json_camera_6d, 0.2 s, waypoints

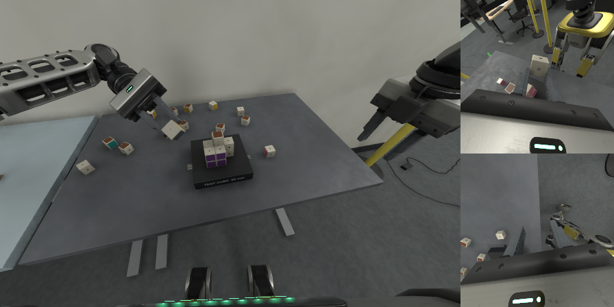R 315 -19 328, 0 66 75, 37 70 -61, 51. L -141 -65 355, 72 70 -1, -70 72 -1, 30. Base. Head -2 49. Camera 1245, 0 -66 -75
{"right": {"position": [0.315, -0.019, 0.328], "rotation": [0.928, -0.282, 0.243, 0.373, 0.697, -0.612], "gripper": 0.051}, "left": {"position": [-0.141, -0.065, 0.355], "rotation": [-0.001, -0.012, -1.000, -0.696, 0.718, -0.008], "gripper": 0.030}, "base": [0.000, 0.000, 0.000], "head": [-0.031, 0.850]}

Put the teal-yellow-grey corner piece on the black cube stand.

{"right": {"position": [0.315, -0.019, 0.328], "rotation": [0.923, -0.288, 0.254, 0.384, 0.697, -0.606], "gripper": 0.051}, "left": {"position": [-0.124, -0.080, 0.367], "rotation": [0.067, 0.084, -0.994, -0.747, 0.665, 0.006], "gripper": 0.020}, "base": [0.001, 0.000, 0.000], "head": [-0.031, 0.850]}
